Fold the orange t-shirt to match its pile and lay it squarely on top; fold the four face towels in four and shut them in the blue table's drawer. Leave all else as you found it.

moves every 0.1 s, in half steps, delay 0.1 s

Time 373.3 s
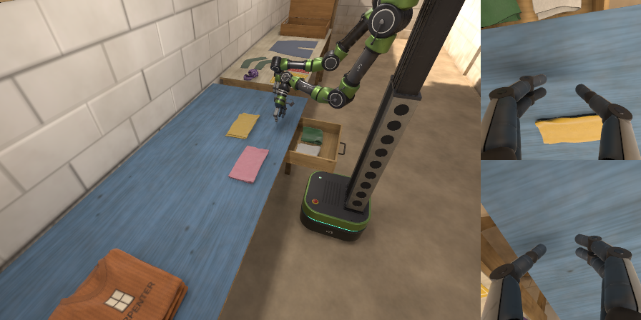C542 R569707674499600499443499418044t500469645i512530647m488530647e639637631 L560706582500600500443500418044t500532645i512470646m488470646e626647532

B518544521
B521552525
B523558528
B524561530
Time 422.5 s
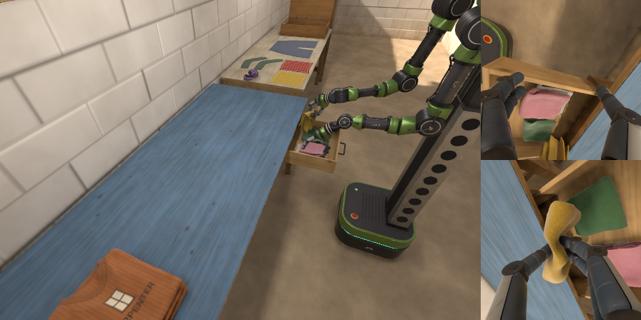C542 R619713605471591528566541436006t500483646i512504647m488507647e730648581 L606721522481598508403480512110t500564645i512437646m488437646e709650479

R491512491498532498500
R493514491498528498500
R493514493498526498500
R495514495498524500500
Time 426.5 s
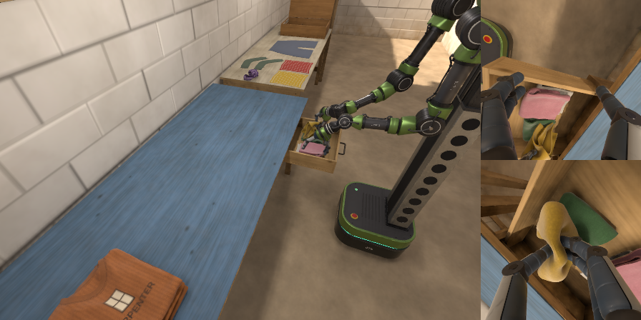C542 R632733603483592536541540418005t500483646i512504647m488507647e724647579 L606721522481598508403480512110t500564645i512437646m488437646e709650479

hold
hold
hold
hold
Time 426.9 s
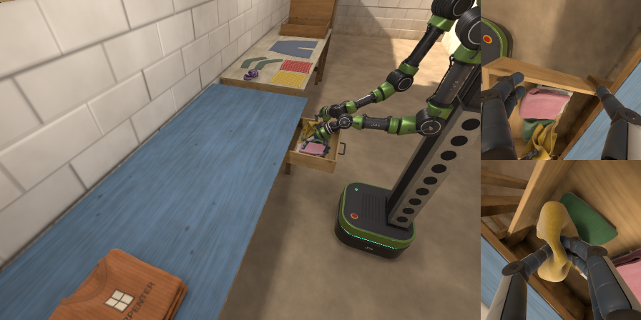C542 R632733603483592536541540418005t500483646i512504647m488507647e724647579 L606721522481598508403480512110t500564645i512437646m488437646e709650479

hold
R508500499500496500500
R516502499500492500500
R522504499500488500500
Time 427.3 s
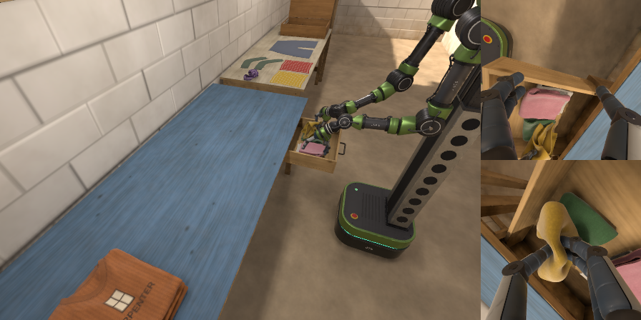C542 R633733603482592535542540418005t500483646i512504647m488507647e726647579 L606721522481598508403480512110t500564645i512437646m488437646e709650479

R524504500500486502500
R522504499502486502500
R524504500502484500500
R523504497502484500500
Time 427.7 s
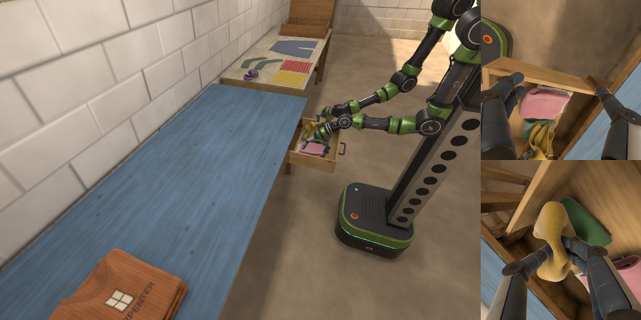C542 R637733603479592534548540422005t500483646i512504647m488507647e733649580 L606721522481598508403480512110t500564645i512437646m488437646e709650479

R521504497500482500500
R521506495500482502500
R521506495502482502500
R521506495502482502500
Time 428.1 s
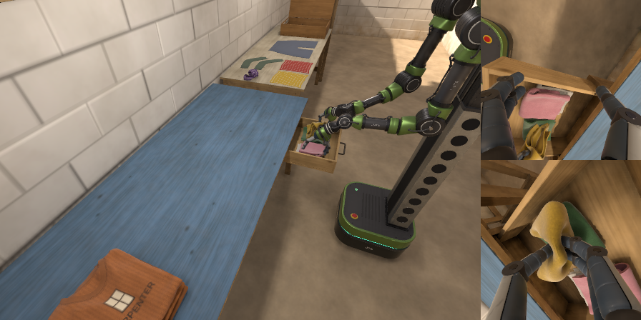C542 R640734602476592532556540428005t500483646i512504647m488507647e740650581 L606721522481598508403480512110t500564645i512437646m488437646e709650479

R521506493502480500500
R519508493502478502500
R522508491502476502500
R522508491502474502500
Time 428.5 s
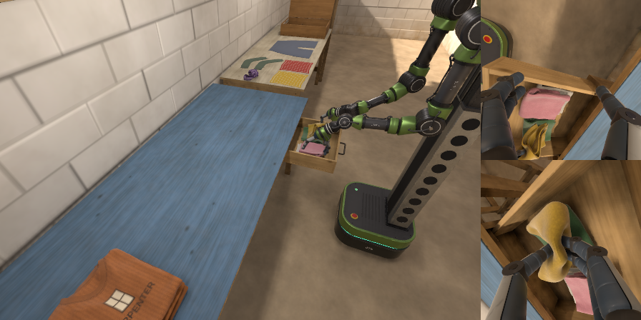C542 R643735601471591530564542435005t500484646i512504647m488507647e747650582 L606721522481598508403480512110t500564645i512437646m488437646e709650479

R522508491502474502500
R520508491502474502500
R520510491502474502500
R518510491502474502500
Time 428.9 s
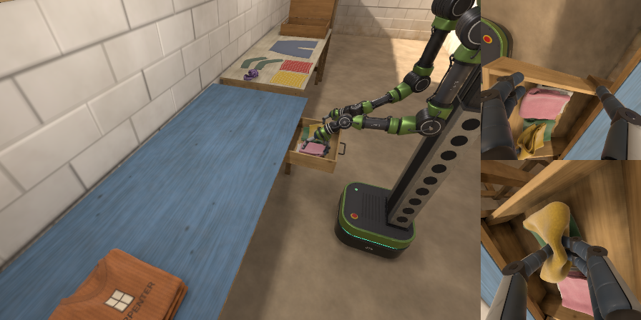C542 R646736600466590526572543446005t500484646i512504647m488506647e753650583 L606721522481598508403480512110t500564645i512437646m488437646e709650479

R515510492502476502500
R515510494502480502500
R513512494500482500500
R511512494500484500500
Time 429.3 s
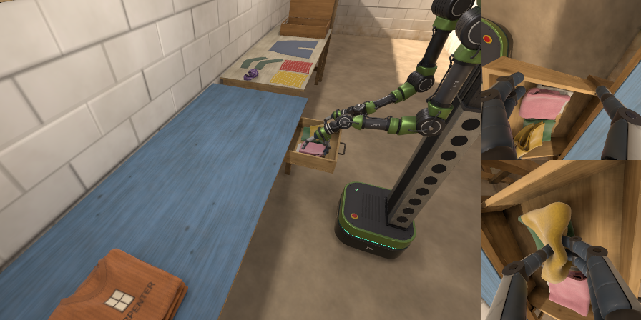C542 R649737598462590522578544457005t500484646i512504647m488506647e758650583 L606721522481598508403480512110t500564645i512437646m488437646e709650479

R509514493500484500500
R507516495500486500500
R505516495500488500500
R503510496500492500500
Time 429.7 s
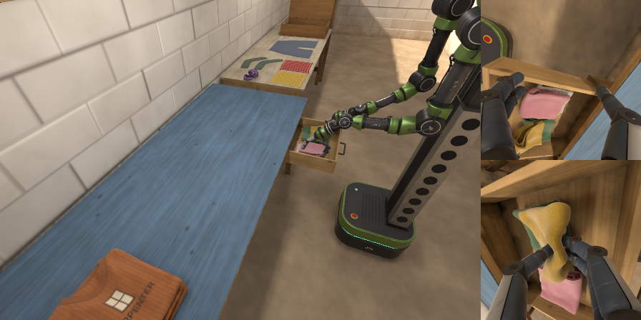C542 R650740597460590518582544464004t500484645i512504647m488507647e759650583 L606721522481598508403480512110t500564645i512437646m488437646e709650479

hold
hold
R502502500
hold
hold
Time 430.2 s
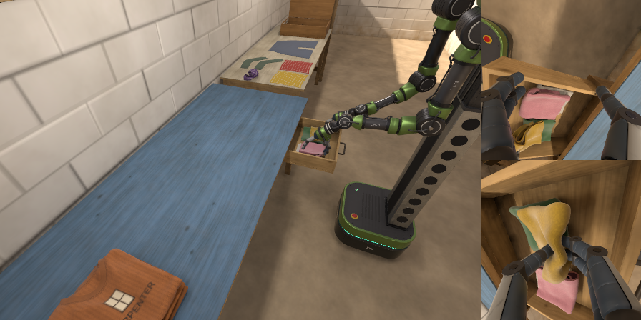C542 R651741597460590517583544465004t500484645i512504647m488507647e759650582 L606721522481598508403480512110t500564645i512437646m488437646e709650479

R498506500
R496512501
R496516501500498498500
R496516501
R496516501
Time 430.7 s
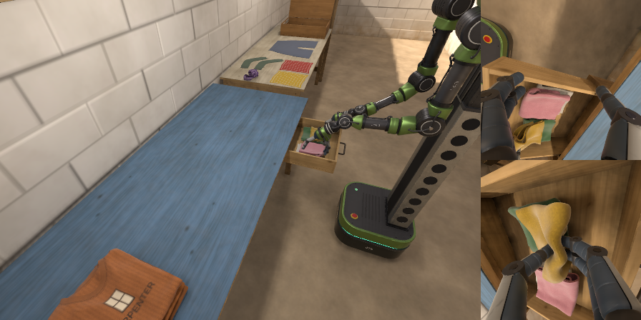C542 R650742597460590517583543466004t500484645i512504647m488507647e757650582 L606721522481598508403480512110t500564645i512437646m488437646e709650479

R496516501498500498500
hold
hold
hold
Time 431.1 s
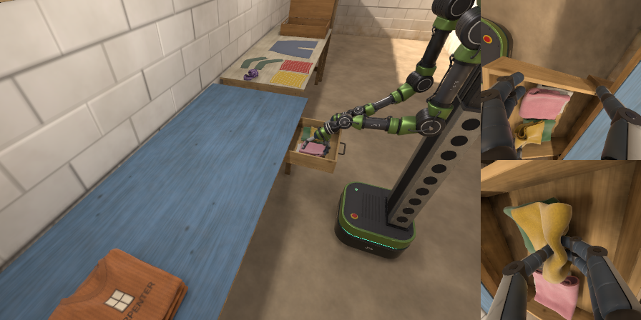C542 R649744597461591516584542465004t500484645i512504647m488507647e755650582 L606721522481598508403480512110t500564645i512437646m488437646e709650479

hold
R502500500t500516493i500489494m500488494
R502498500t500504497i500503498m500501497
R502496500t500491500i500518500m500517499
R500494500t500486500i500522500m500519499
